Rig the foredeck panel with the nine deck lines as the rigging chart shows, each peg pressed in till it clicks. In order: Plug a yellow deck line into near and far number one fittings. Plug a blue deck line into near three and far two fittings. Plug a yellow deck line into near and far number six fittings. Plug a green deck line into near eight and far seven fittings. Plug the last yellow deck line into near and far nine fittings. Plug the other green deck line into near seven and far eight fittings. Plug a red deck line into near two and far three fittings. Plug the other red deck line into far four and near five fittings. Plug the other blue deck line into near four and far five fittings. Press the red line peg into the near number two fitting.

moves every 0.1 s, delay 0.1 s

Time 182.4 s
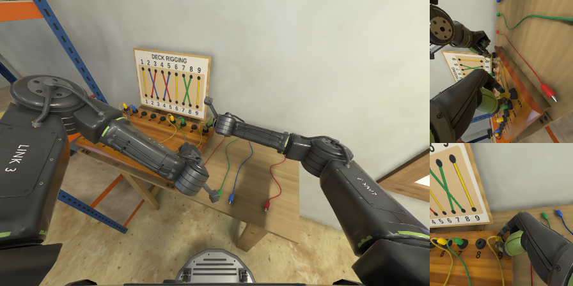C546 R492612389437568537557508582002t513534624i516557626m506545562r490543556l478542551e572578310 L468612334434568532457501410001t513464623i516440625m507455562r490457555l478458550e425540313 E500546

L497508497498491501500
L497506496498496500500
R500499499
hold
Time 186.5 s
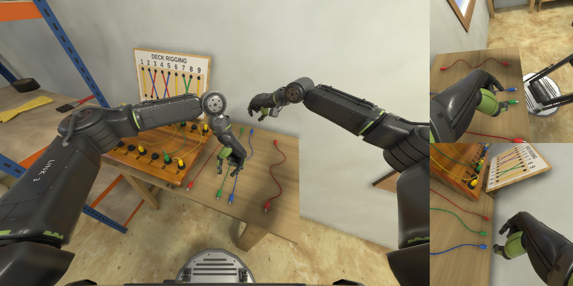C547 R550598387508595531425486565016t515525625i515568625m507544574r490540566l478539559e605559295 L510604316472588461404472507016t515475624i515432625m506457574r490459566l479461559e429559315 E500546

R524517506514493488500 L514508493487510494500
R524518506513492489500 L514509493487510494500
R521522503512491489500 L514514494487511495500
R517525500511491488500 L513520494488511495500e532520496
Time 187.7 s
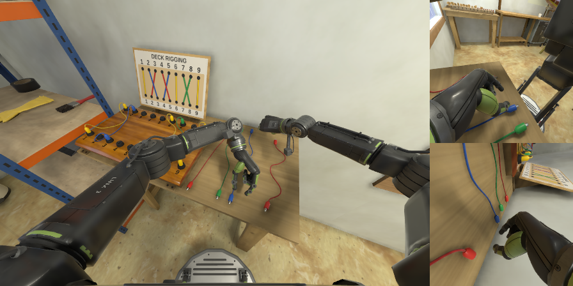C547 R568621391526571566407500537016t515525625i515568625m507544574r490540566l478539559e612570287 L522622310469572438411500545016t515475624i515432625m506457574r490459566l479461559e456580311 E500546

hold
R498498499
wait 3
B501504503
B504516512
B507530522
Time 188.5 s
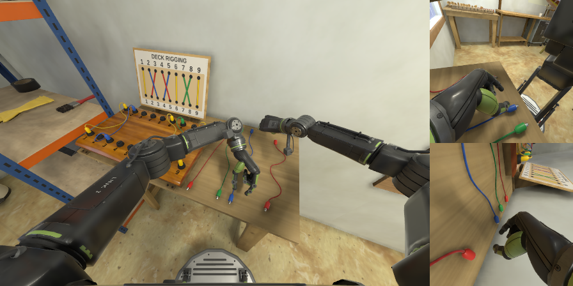C547 R568621391526571566407500537016t515525625i515568625m507544574r490540566l478539559e611570288 L522621311469572438411500545016t515475624i515432625m506457574r490459566l479461559e455580312 E500546

B508537527
B507533524
B504519514
hold
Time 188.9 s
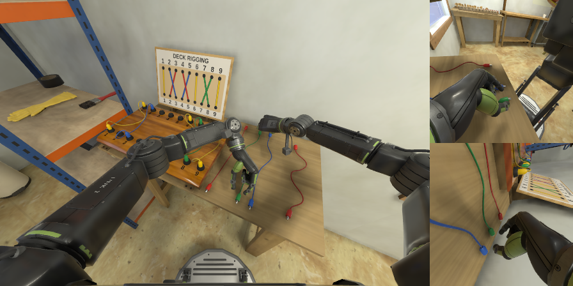C547 R567621391527571565407501537016t515525625i515568625m507544574r490540566l478539559e612569287 L521622311470572438411501545016t515475624i515432625m506457574r490459566l479461559e456580311 E500546

hold
L508499497
hold
hold
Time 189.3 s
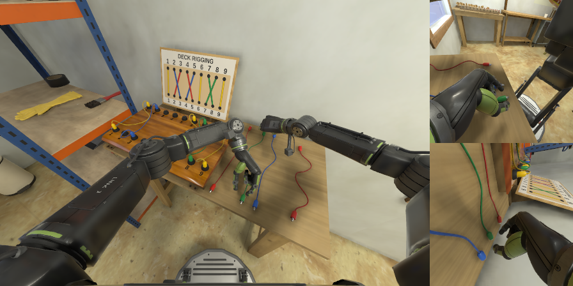C546 R568621391526571566407499538016t515525625i515568625m507544574r490540566l478539559e610569288 L522621310468572438411499545016t515474624i515432625m506457574r490459566l479461559e455580312 E500546

hold
hold
hold
hold
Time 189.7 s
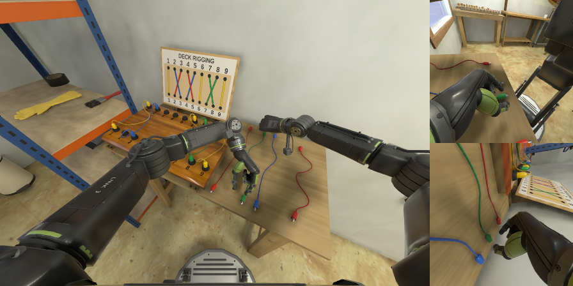C547 R568621391527571565407500537016t515525625i515568625m507544574r490540566l478539559e612569287 L522621310469572438411500545016t515474624i515432625m506457574r490459566l479461559e456580311 E500546

R500501499 L502503497
R498504500 L503507496501499499500
R498508500500499500500 L505511495
R499511499 L506514494
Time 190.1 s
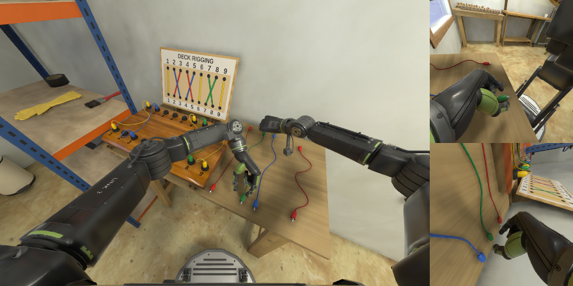C547 R568622391526571565407500537016t515525625i515568625m507544574r490540566l478539559e611570288 L523623310470572438410500544016t515474624i515432625m506457574r490459566l479461559e456581311 E500546

R500513498 L505515495501500500500
R500512498 L502514498
R499509498 L500509499
R498505499 L499505498
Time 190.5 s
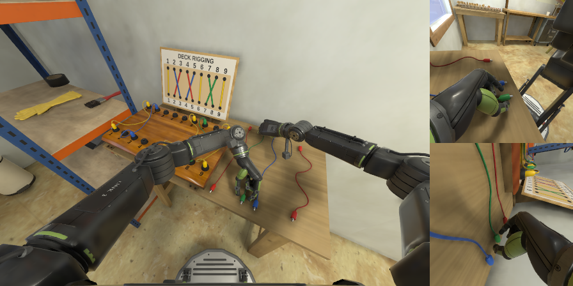C547 R568628391526571566407500537016t515525625i515568625m507544574r490540566l478539559e610572288 L525630309470573439410500544016t515474624i515432625m506457574r490459566l479461559e459584309 E500546

L498502498
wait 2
Rt502501499 Lt498500500
Rt501506499i500496500 Lt498495500i499504500
R498500499t501506500 L498500499t499495500
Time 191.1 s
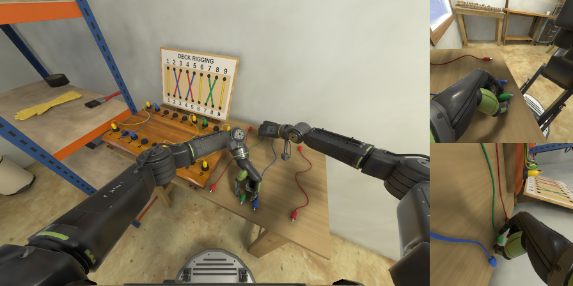C547 R568629392526571566407500537016t514525625i515568625m507544574r490540566l478539559e610573288 L525631309470573439410500544015t516474624i516432625m506457574r490459566l479461559e459585309 E500546

R497499499500499500500t501504500i500495500 L498499500t499495500i500505500
Rt501503500i501495500 Lt499495500i500506500
Rt501504500i501495500 Lt499495500i500505500
Ri501494500 Lt499495500i500506500
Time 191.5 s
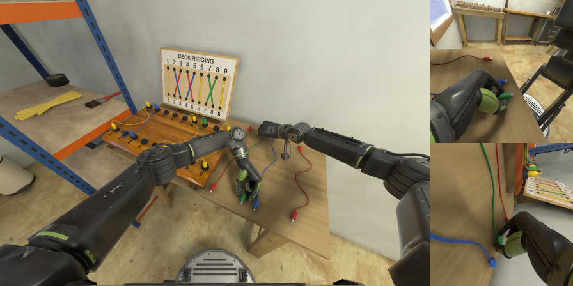C547 R568629392525571566407500536009t514530624i515564626m507544574r490540566l478539559e610573289 L525631309470573439410500544008t516469625i515436626m506457574r490459566l479461559e459585309 E500546

Rt501504500i501493500 Lt499495500i501506500
Rt500504500i501493499 Lt500495498i501505498
Rt500504499i501493498 Lt500486495i502514495m500500497r500500498l500500498
Rt502513495i503485494m500500497r500500498l500501498 Lt501478491i503521491r500500497
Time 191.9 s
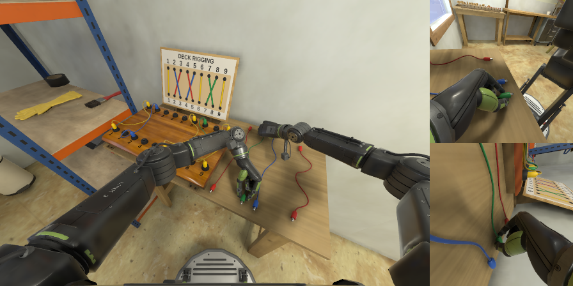C547 R567629392525571566407499536004t515533625i515561627m507544574r490540566l478539559e610573289 L525631309470573439410500544004t516467625i516439626m506457574r490459566l479461559e460584309 E500546

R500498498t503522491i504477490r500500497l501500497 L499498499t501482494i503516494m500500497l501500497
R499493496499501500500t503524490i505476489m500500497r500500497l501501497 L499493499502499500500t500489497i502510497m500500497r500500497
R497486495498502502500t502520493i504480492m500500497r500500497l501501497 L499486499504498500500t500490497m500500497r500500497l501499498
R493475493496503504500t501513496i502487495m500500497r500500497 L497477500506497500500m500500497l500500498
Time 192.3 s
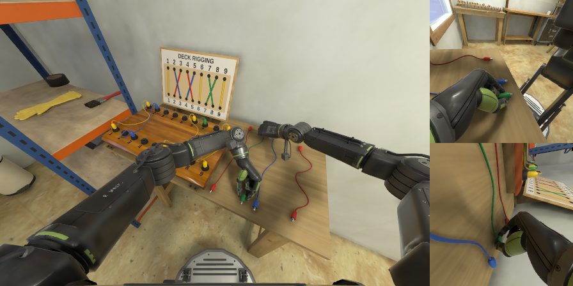C547 R568629391525571565407500536002t515534624i516559625m507544572r490540563l479539557e610573288 L525630309470574439410499544002t516465624i516440626m506456571r490459563l479461556e458584309 E500546

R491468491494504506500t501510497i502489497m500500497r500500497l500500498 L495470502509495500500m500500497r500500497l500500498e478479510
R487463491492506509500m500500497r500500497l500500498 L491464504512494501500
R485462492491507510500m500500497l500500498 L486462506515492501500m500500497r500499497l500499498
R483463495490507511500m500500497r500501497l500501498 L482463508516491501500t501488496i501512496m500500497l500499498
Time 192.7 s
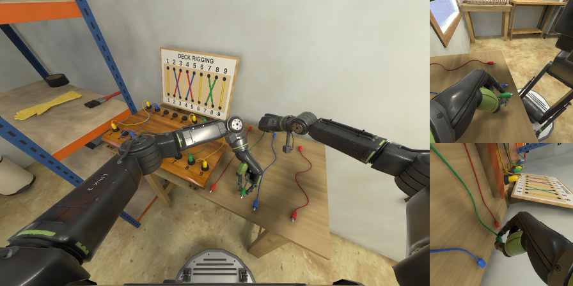C547 R564617388522579558410494542003t515534624i516560626m507544568r490540560l479540554e612568287 L524619310473581448407493537003t516465624i516440626m506456567r490459559l479460554e449576313 E500546

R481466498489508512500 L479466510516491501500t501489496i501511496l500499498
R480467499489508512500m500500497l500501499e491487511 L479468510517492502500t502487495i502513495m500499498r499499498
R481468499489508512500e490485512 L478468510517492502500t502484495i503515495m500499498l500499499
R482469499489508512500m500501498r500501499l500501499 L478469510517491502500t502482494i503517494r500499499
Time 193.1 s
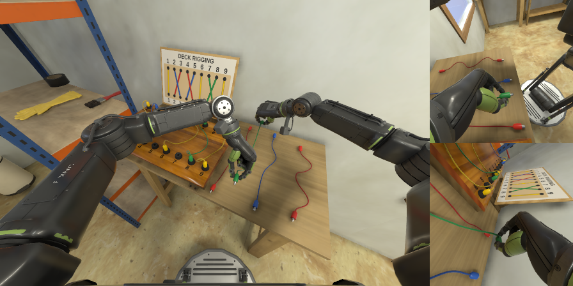C547 R556603386512590543417486554003t515534624i516560626m507544565r490541557l478541552e610563290 L516604316477591466404484522003t516466624i516440625m506456564r490458557l478459552e434563315 E500546

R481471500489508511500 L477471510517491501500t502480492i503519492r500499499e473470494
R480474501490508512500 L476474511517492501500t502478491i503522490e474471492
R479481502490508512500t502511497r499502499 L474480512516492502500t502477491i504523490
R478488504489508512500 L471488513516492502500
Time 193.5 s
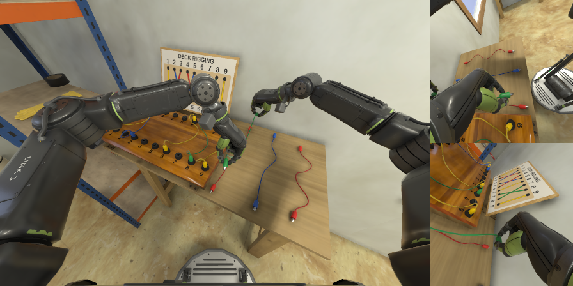C547 R548591386499596527427481566003t515534624i516560626m507545563r490542556l478542551e606557295 L507592322479597488402479504002t516465624i516440625m506455563r490457556l478458551e421550313 E500546

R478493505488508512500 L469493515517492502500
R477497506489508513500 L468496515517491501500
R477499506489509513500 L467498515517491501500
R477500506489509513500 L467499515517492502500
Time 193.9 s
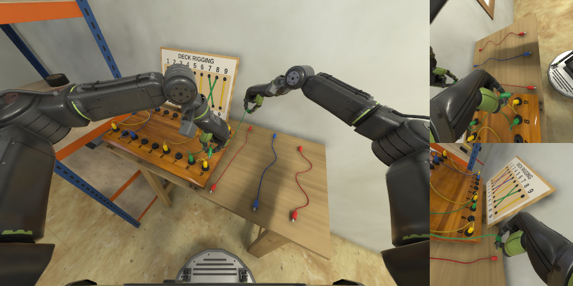C547 R538588388482598512439480577004t515534624i516559626m507545563r489543556l478542551e599557300 L494589329477597510403478486002t516465624i516440625m506455563r490457556l478458551e409545307 E500546

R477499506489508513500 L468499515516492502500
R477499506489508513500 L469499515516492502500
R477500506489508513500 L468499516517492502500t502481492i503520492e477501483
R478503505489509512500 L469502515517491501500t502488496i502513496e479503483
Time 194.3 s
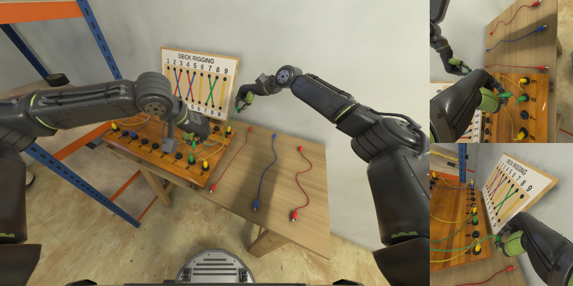C547 R527588391463593499453483587004t515534624i516559626m507545563r489543556l478542551e592559305 L480588337472591530407482469002t516465624i516440625m506455563r490457556l478458551e398545300 E500546

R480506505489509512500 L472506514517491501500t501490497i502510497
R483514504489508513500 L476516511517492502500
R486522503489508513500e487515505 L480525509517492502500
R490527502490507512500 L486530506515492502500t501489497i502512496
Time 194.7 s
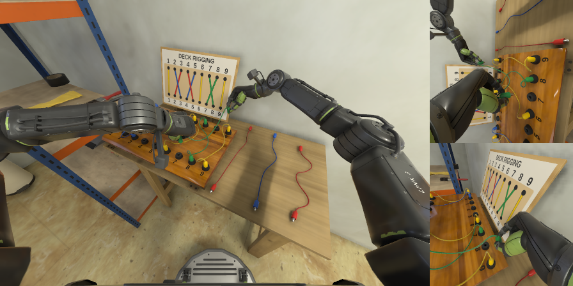C547 R518591394445583489467490594004t515534624i516559626m507545563r489543556l478542551e585564308 L468591344466581548412490453003t516465624i516440626m506455563r490457556l478458551e389548294 E500546

R494527501492507510500 L492530503513493502500i501512496
R497523499494505507500 L496525501510496501500t501490497i501511496
R499514498496503504500 L498516500507498501500
R500507499 L499509499
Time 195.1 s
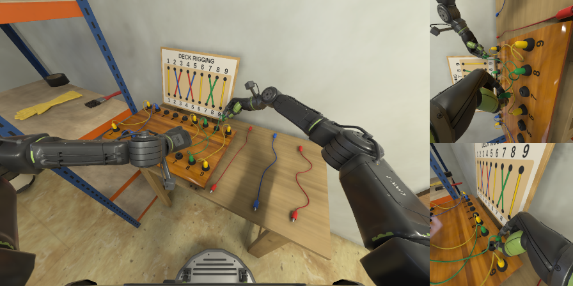C547 R514602394433572485477499597004t515534624i516559626m507545563r489543556l478542551e582571308 L463604347459570558417499444003t516465624i516440625m506455563r490457556l478458551e388559293 E500546

R500504499 L500505499501499500500
R500502498500500500500
R500500498
hold
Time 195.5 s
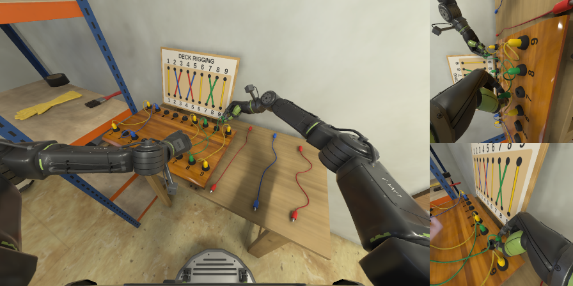C547 R514605395431571485478500598004t515534624i516559626m507545563r489543556l478542551e582573308 L462607347458568560418500442003t517466624i516440625m506455563r490457556l478458551e388561293 E500546

hold
R493500497501500499500 L501499498
R486501496502500498500 L501500498
R481502495502499498500 L501502497501500501500
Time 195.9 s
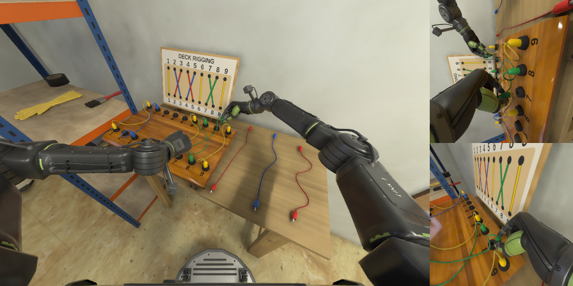C547 R512606394432572485478499598004t515534624i516559626m507545563r489543556l478542551e582573308 L462607347458568560418500443003t517466624i516440625m506455563r490457556l478458551e388561293 E500546

R481502495502500498500 L500502497
R487504496502500498500 L500503498500500501500
R494504498 L500504499
R499505498 L501505499
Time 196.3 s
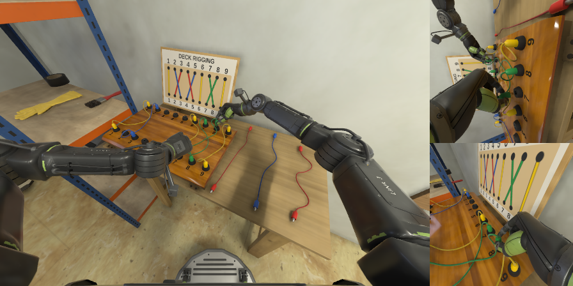C547 R506607393434574487478498598004t515534624i516559626m507545563r489543556l478542551e580573309 L463609346457567560418499442003t517466624i516440625m506455563r490457556l478458551e389562294 E500546

R500504498 L501504498
R501503498 L500503498
R500504498t501513496i501488496 L500503499
Rt501515495i502485495
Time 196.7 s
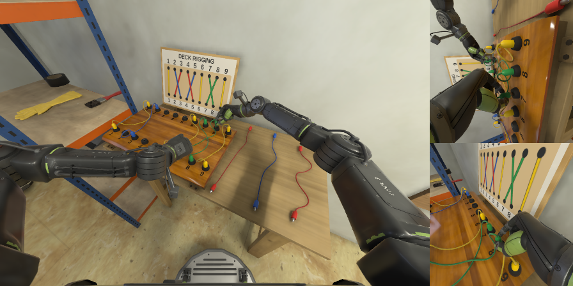C547 R505609393434574487478497598003t516534624i516559626m507545563r489543556l478542551e579574309 L462610346457567560418499442003t517466624i516440625m506455563r490457556l478458551e389564294 E500546

Rt501517494i503483493 Lt501488496i502511496
Rt501519493i503481492 Lt501486495i502514495
Rt502521492i504479491 Lt502483494i503516494
Rt502527489i505474488 Lt503479492i504521492
